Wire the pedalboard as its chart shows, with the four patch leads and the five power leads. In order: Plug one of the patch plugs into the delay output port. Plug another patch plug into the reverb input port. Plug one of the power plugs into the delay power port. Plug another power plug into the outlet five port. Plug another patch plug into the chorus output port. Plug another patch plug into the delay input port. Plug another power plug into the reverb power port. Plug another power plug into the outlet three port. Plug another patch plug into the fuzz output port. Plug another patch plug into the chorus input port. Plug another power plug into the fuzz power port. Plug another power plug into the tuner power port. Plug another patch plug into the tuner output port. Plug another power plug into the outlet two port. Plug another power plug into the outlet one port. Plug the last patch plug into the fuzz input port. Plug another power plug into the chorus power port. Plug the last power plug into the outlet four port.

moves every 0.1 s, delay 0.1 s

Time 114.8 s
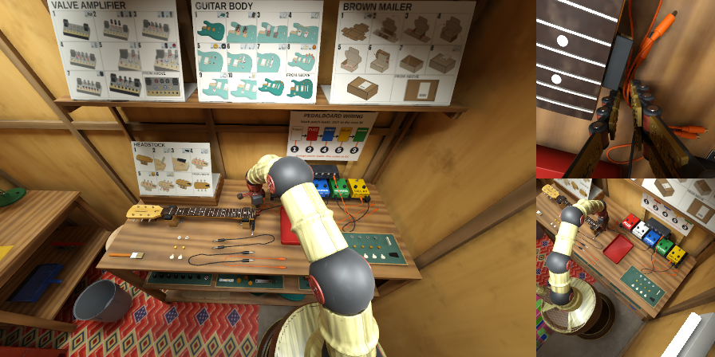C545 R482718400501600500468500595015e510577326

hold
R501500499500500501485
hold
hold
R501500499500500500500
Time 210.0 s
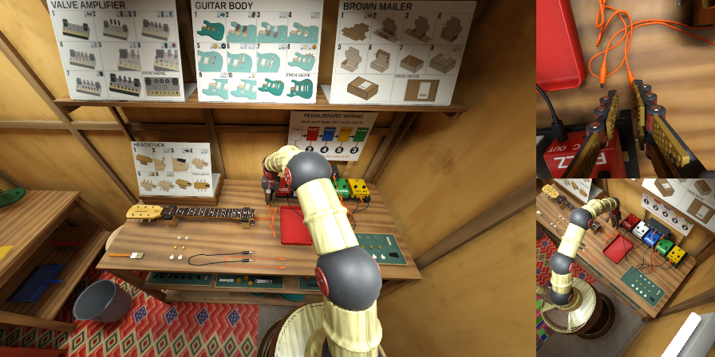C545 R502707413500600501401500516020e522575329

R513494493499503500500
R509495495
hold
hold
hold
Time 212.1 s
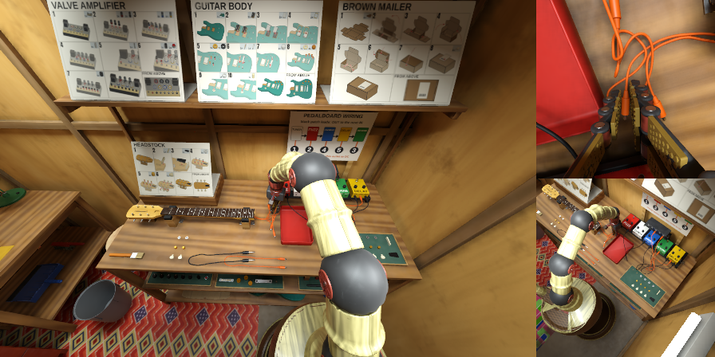C545 R507719404500600500405500530011e524576329

hold
hold
hold
hold
hold
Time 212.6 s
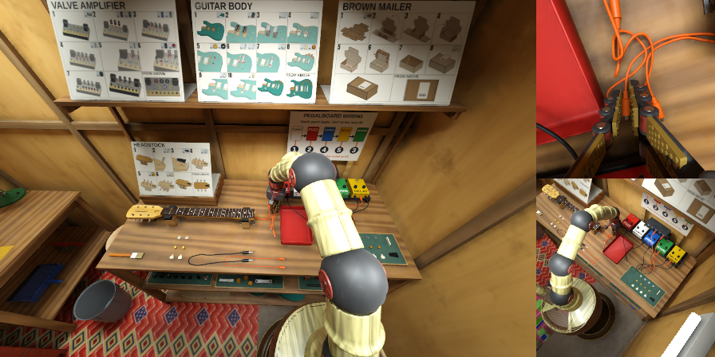C545 R507719404500600500405500530009e524576329

R501483499
R502469500500499500500
R506461503499492501500
R511465506498484501500
R516478512498482500500
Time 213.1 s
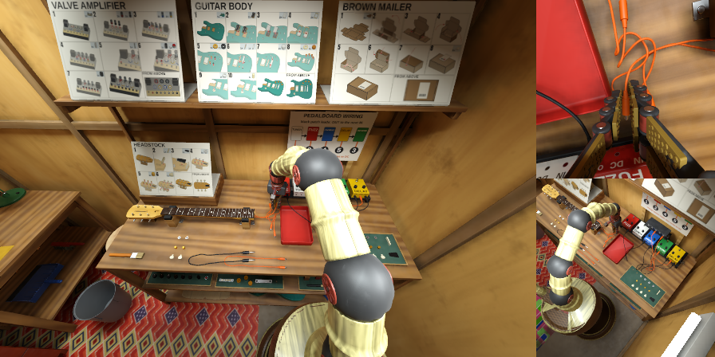C545 R509707406500600500402500522009e525571326

R520492514499484500500
R517500511499490500500
R513500507500496500500
R508498504
R505498502
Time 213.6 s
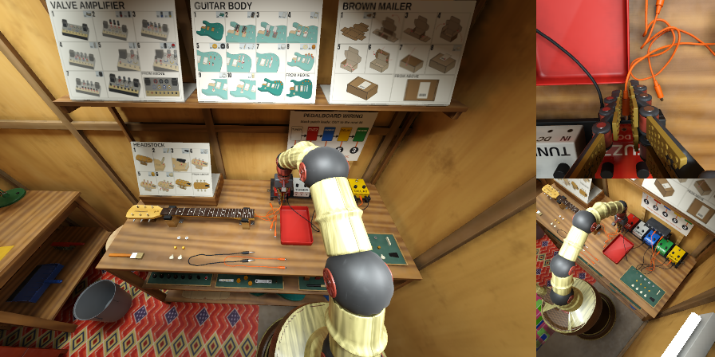C545 R516704411500600498400500503009e529571327

R503498500
hold
R502499499
hold
hold
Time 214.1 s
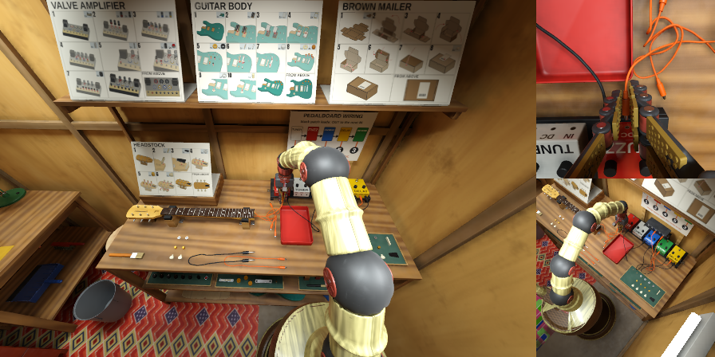C545 R518704412500600498400500503009e530572328

R501503503499500500500
R501507507498500500500
R501507509
R502502509
R502498507
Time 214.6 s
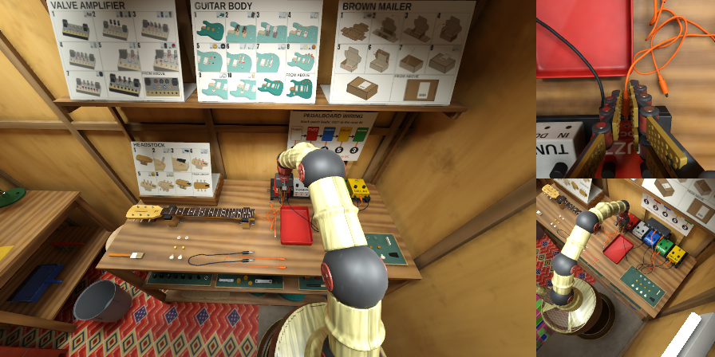C545 R518707415500600496400500503009e530576331

R501497505
R501498504
R501498504
hold
hold
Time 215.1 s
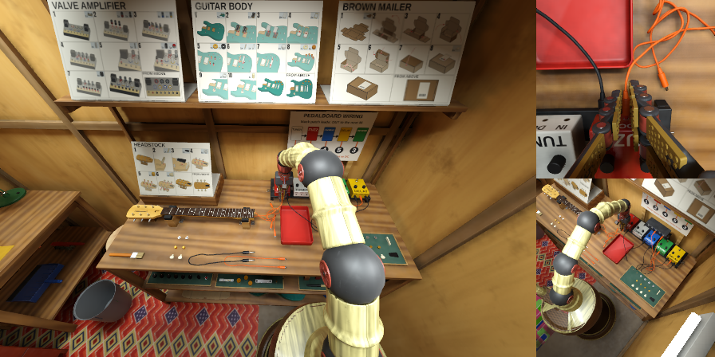C545 R518707418500600496400500502009e530578334

hold
hold
R502499505
R502498508
R502498510
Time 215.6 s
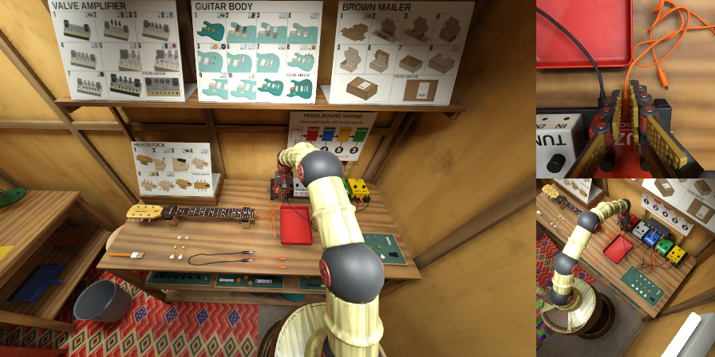C545 R518707419500600495400500502009e530578335

R502499511
R502499509
R502499507
R502499503
R502499499
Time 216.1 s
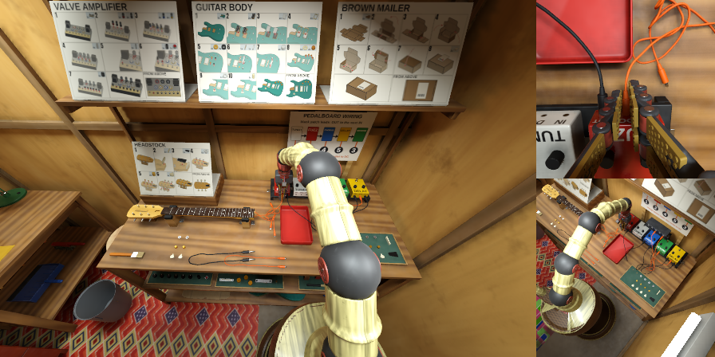C545 R518707421500600494400500502009e530581338

hold
R502498499
hold
hold
R502498499500500500510
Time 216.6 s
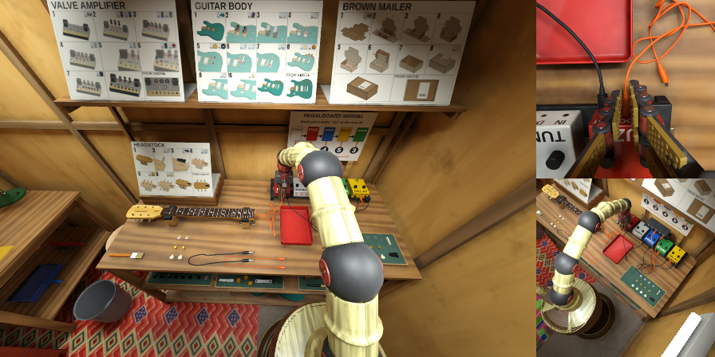C545 R518707419500600496400500502009e530579334

R502498499500500500508
hold
hold
hold
hold
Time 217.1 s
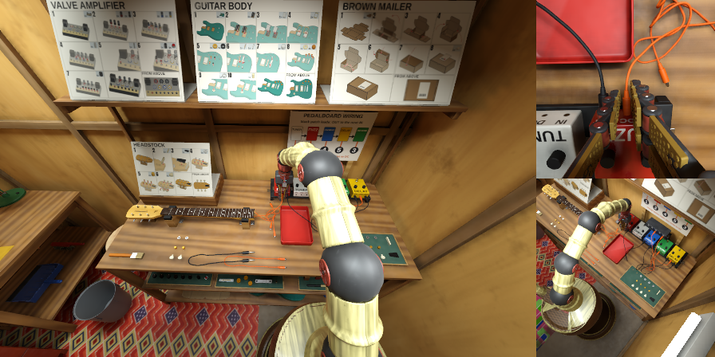C545 R518707419500600496400500502017e530579334

hold
hold
hold
hold
R501482497
R501467492500503500500
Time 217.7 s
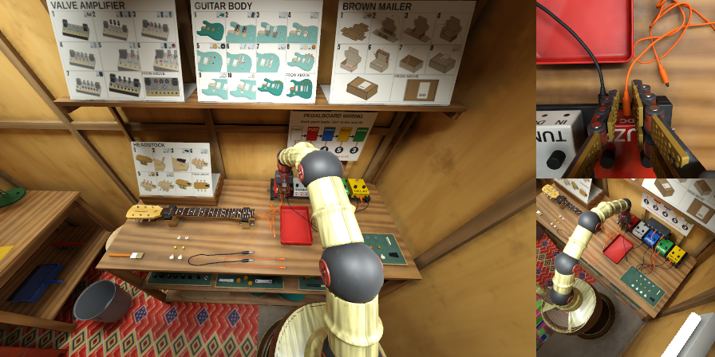C545 R518707419500600496400500502018e530578334

R498465482501516500500
R496475472501530500500
R494486470500539500500
R494494473500542500500
R495498476500542500500
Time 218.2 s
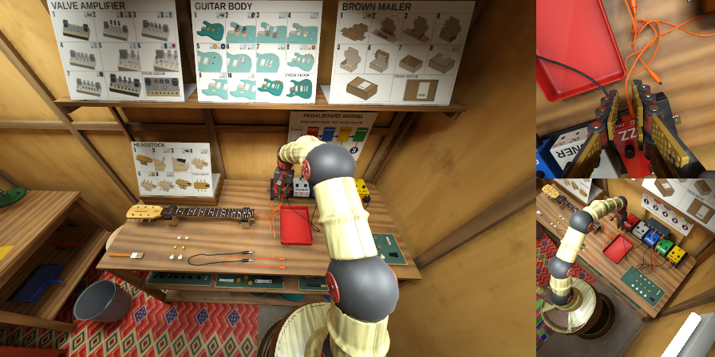C545 R516693410499600498409500541018e530566323

R495498477500542500500
R495498477500542500500
R495499477500542500500
R495500477500542500500
R495500478500542500500
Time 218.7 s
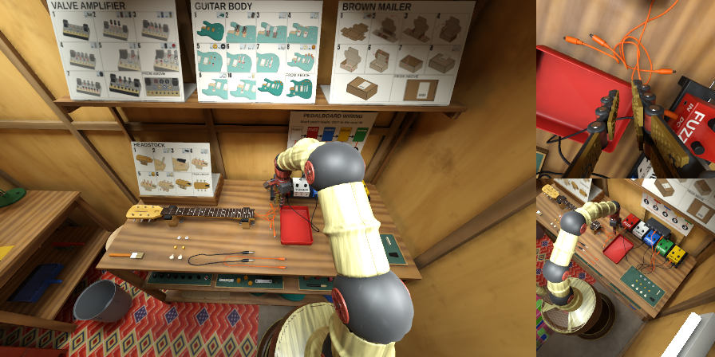C545 R512694397498600500466499594018e529559315

R495501478500542500500
R495502478499542500500
R495503477499542500500
R495503475500542499500
R494505472500542499500
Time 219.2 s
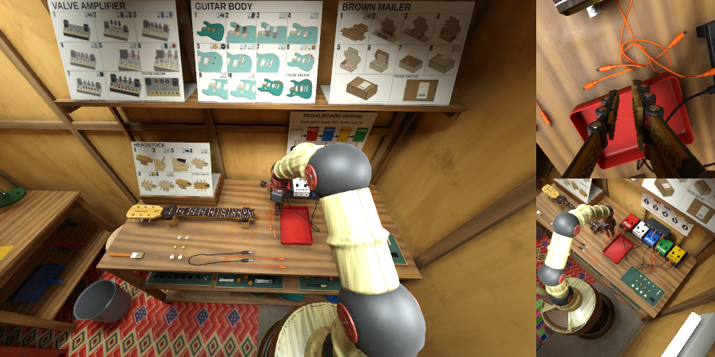C545 R509695385499600501544500590018e527555308

R493506471499539500500
R494506475499528501500
R497505481500516500500
R498502487500507500500
R498501491
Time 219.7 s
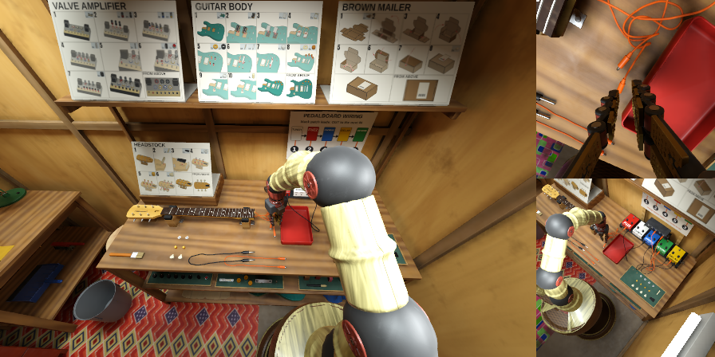C545 R505699373500600501586500552018e526553302

R500500495
hold
hold
hold
R501499499500479500500
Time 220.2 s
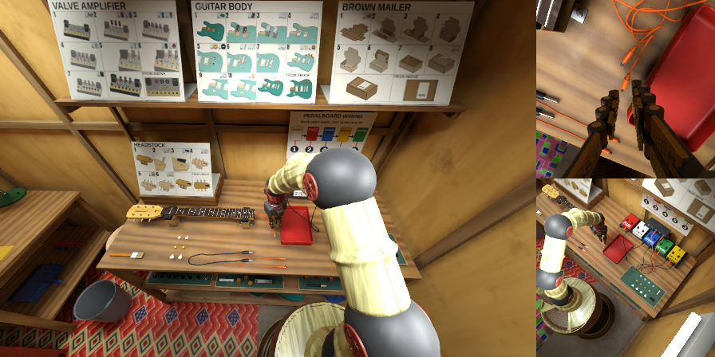C545 R505700370500600500587500549018e525553301

R501500499500457500500
R501500499500449500500
R501499499500449500500
R502499498500449500500
R502500498500448500500
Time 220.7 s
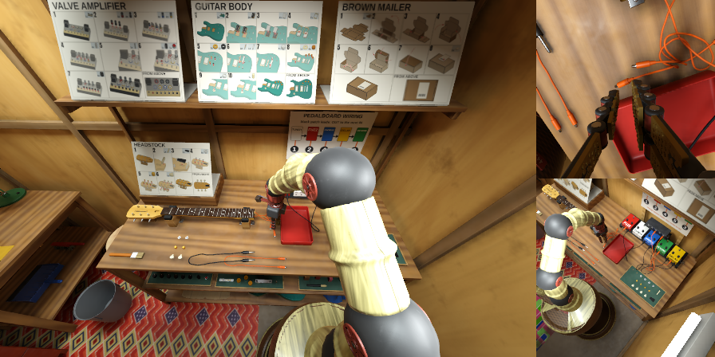C545 R505700370500600501526499597018e525553301

R502500499499448500500
R501499499499449500500
R501499499500449500500
R501499498500449500500
R501499498500449500500
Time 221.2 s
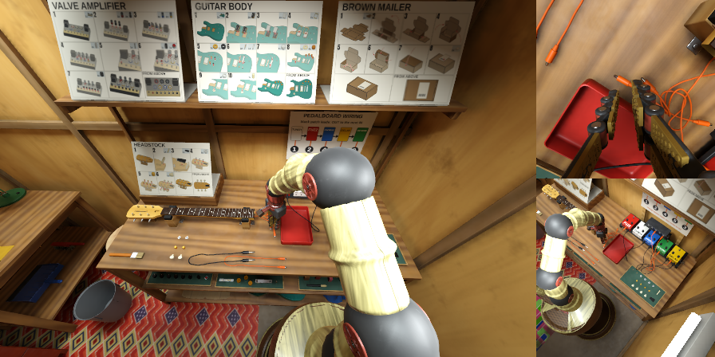C545 R505701370500600500434500575018e525553302

R501499499500449500500
R502500499500449500500
R502500499500449500500
R501499499500449500500
R501499499500449500500
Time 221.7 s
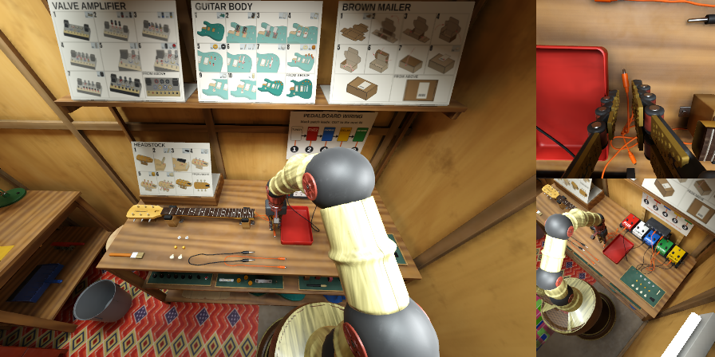C545 R505701370500600500401500488018e525553302

R501499498500449500500
R501499498500449500500
R501499499500448500500
R501499499500448500500
R501499499500449500500
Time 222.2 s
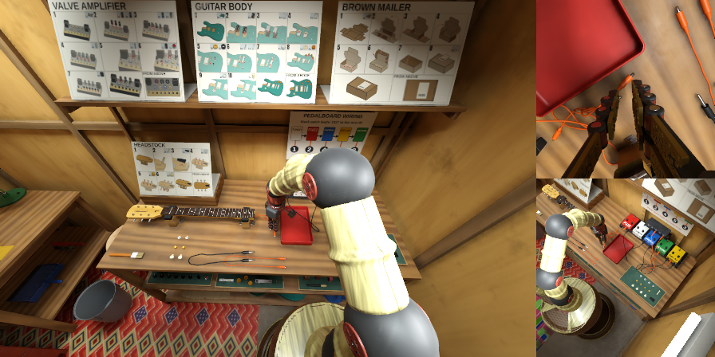C545 R505702370500600500455500411018e525553302

R501499499500449500500
R502500499500449500500
R502500499500449500500
R501499499500449500500
R501499499500449500500
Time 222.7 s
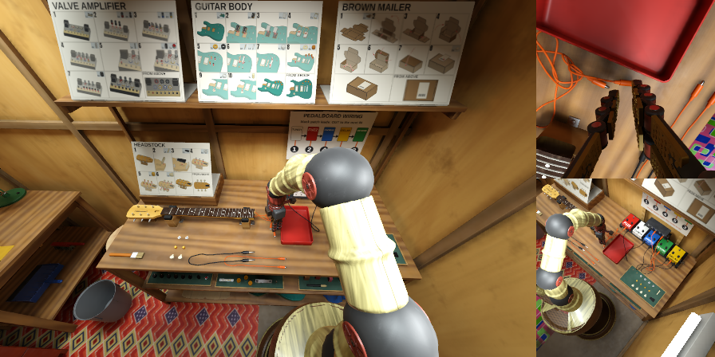C545 R505702369500600500548500412018e525553302

R501499498500449500500
R501500498500449500500
R501500498501449500500
R502500499500452500500
R502499499500470500500
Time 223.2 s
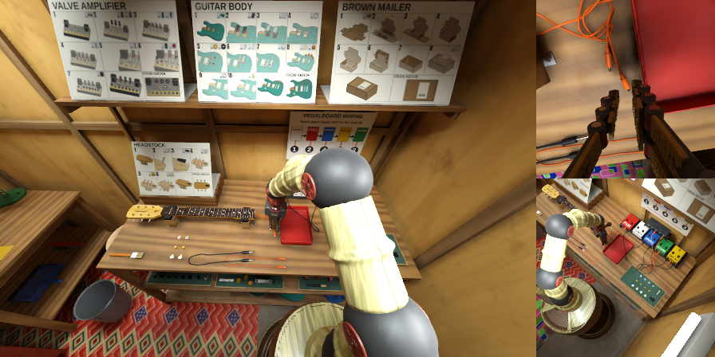C545 R505703369500600500599500490018e525554302

hold
R501498499
hold
R501501500
R499515504
R498530508
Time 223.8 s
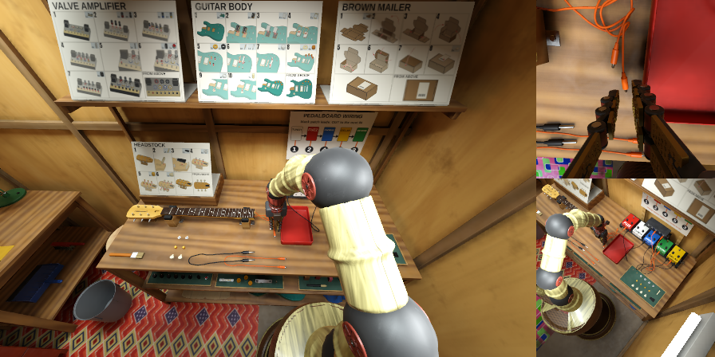C545 R505703369500600500600500507018e525554303

R499533507
R500527503
R501518499
R502510498
R501504499
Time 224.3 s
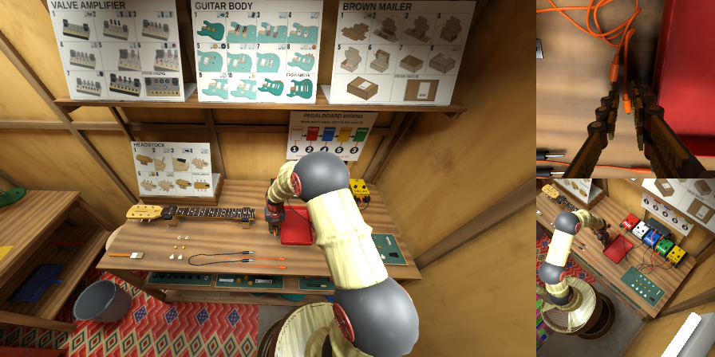C545 R505718371501600499600499507018e522563312

R501501499
hold
hold
R501496500
R501493500
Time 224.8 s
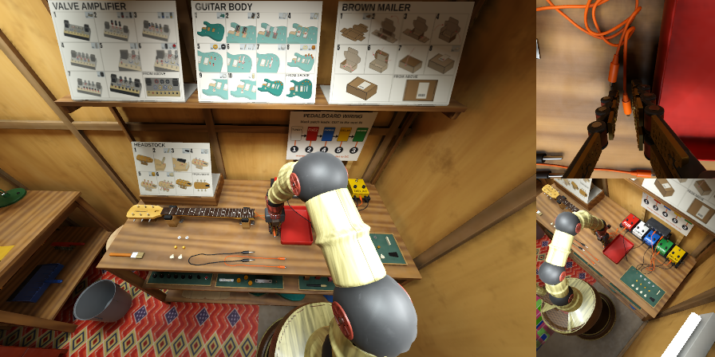C545 R505720372500600500600500507018e522564314

R501495500
R501499499
R501500499
hold
hold
R501498499500499500483
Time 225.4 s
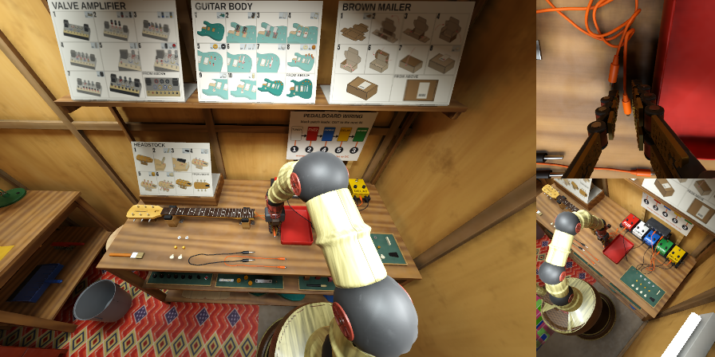C545 R505719372500600500600500507018e522563313

hold
hold
hold
hold
hold
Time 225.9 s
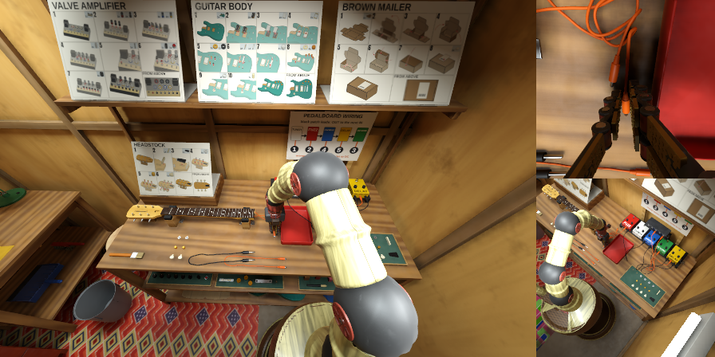C545 R505719372501600500600499507010e522563313

hold
hold
hold
hold
R501483499
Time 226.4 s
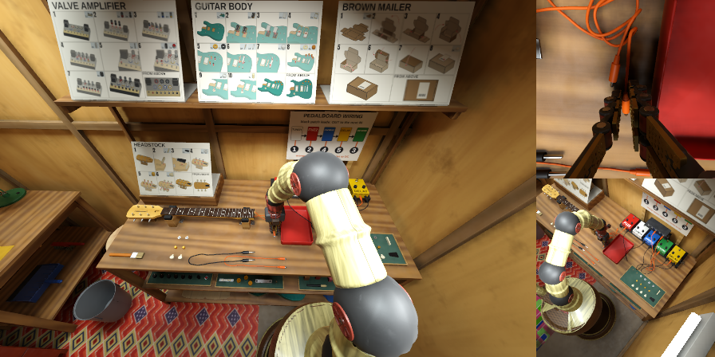C545 R505719372501600500600499507009e522563313

R501467499500503501500
R502458500499514501500
R503460500496527500500
R505466503495535501500
R509473506495539501500
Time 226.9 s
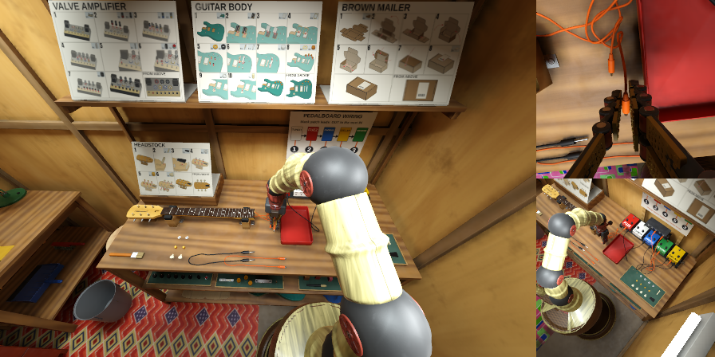C545 R505702373499600498598500480009e525555306

R513479507495541502500
R516483508495540503500
R518488509496540504500
R519491509497540504500
R518494509498540504500
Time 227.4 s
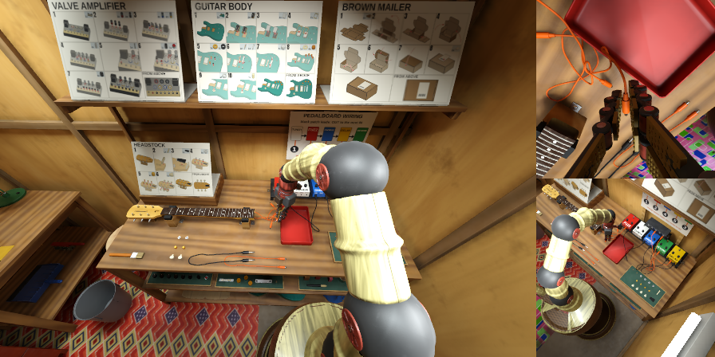C545 R513693377489599493556500417009e531552305

R517494510499539504500
R518496510499539504500
R518497510500540505500
R518498511501540505500
R518498512502540504500
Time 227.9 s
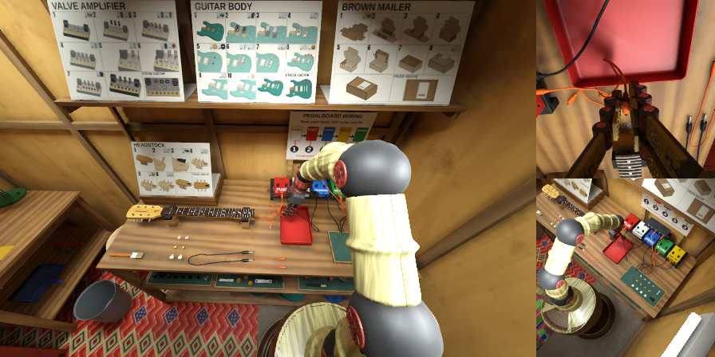C545 R522691383479598504483500401009e539551304

R517500512502540504500
R517502513503540504500
R517503515504539504500
R518504516505539503500
R518505517505539502500
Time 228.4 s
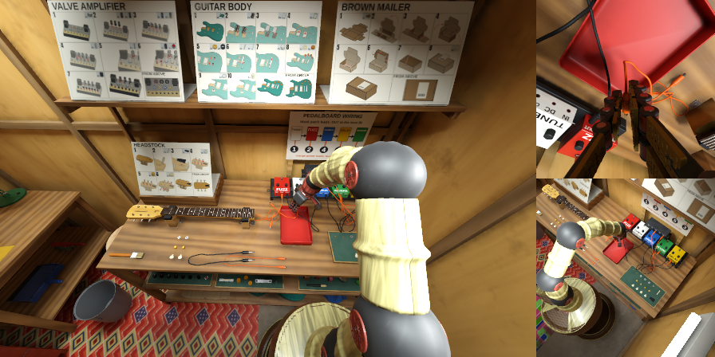C545 R530693390480595522425500434009e542550302

R517507518504538501500
R515509519504531501500
R514512518503523500500
R514512517503519499500
R513511517502512499500
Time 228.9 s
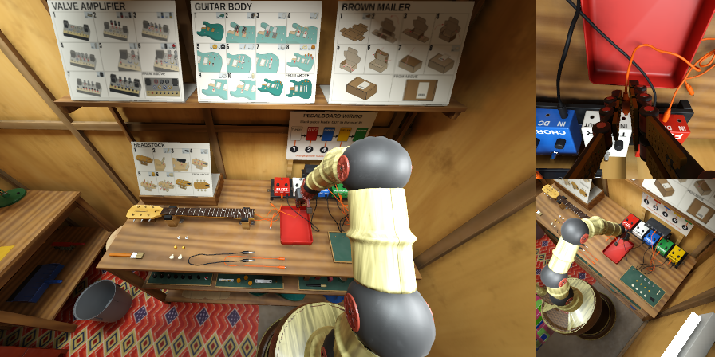C545 R540699401498593537400500495009e541552308

R512511518
R511510515501501500500
R509508510
R506503506
R503501503
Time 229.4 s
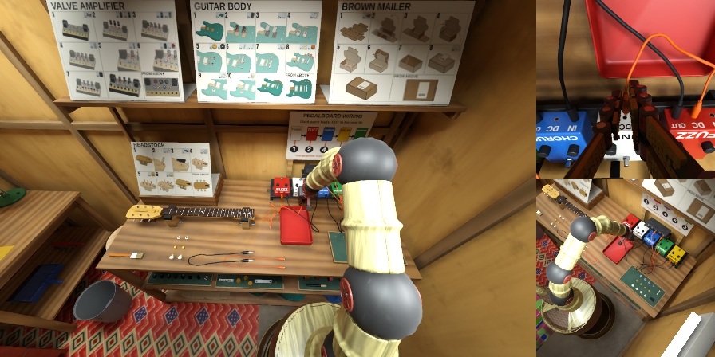C545 R545705409501592538400500503009e543558316

R501499502
R501499500
hold
hold
R500503503
R500507507501501500500
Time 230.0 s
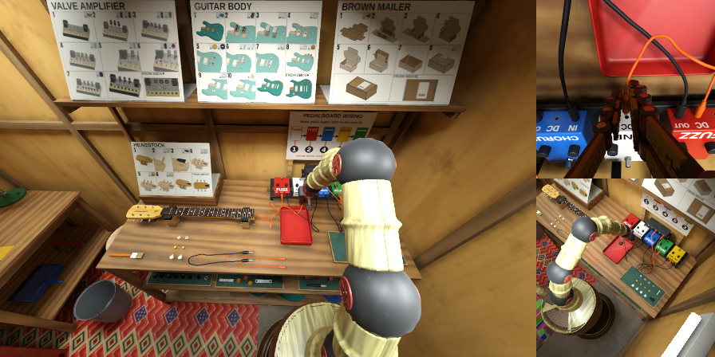C545 R546705410501592538400500503009e543559317

R501507508
R501502508
R501498507
R501498505
R501498504
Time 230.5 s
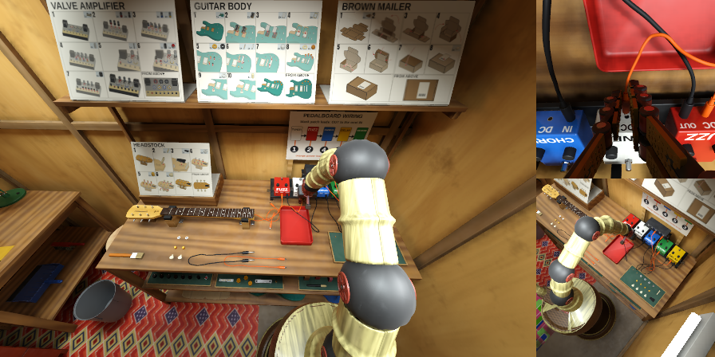C545 R546708414502592539400500503009e543562320

R501498504
hold
hold
hold
hold
